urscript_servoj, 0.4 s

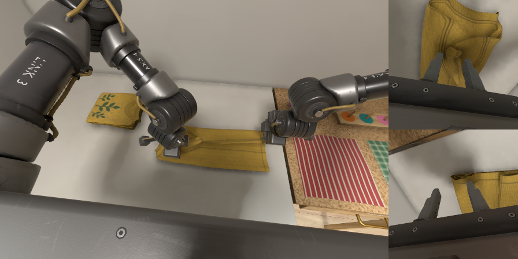R joints 96 32 -122 126 -63 -40 91, 497 -232 61, 47 -1 -88, -88 1 -47, 50. L joints 101 0 -126 130 -66 -28 126, 402 97 56, 31 0 -95, 95 -1 31, 40. Torso joints 705. Base. Head 6 57. Camera 120 7 608, 54 6 -84, 10 -99 0
servoj([1.6804, 0.5522, -2.1357, 2.1959, -1.1032, -0.7012, 1.5829]) # right
rq_move(138) # right
servoj([1.7596, 0.0067, -2.1928, 2.2735, -1.1508, -0.4945, 2.1904]) # left
rq_move(163) # left
set_torso([0.705])
set_base([0.000, 0.000, 0.0000])
set_head([0.1048, 0.9949])

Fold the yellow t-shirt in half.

servoj([1.6958, 0.5538, -2.1240, 2.1854, -1.1059, -0.6746, 1.5721]) # right
rq_move(212) # right
servoj([1.8114, 0.0862, -2.1417, 2.2580, -1.1057, -0.3519, 2.0776]) # left
set_base([0.000, 0.000, -0.0005])
